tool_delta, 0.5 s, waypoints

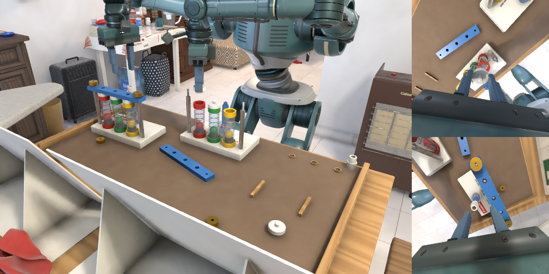R -249 293 972, 0 100 -1, -75 0 -66, 43. L -19 319 892, 0 100 0, 6 0 100, 34. Base. Camera 526, 0 48 88, 100 0 0

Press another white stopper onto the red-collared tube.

R500500500500502499500 L502510514500500500466 B500500500
